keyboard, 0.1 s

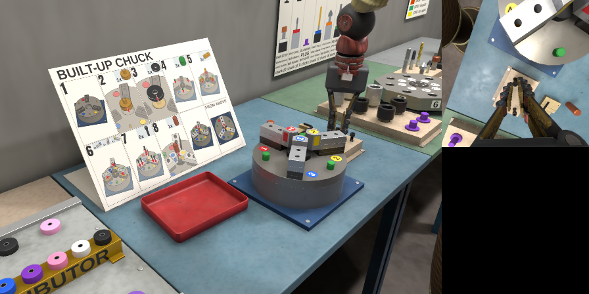R 301 427 882, 0 100 0, -96 0 27, 11. Camera 507, 0 47 88, 100 -1 0

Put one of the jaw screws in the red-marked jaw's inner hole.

> a3 r16 s2 q2 x11
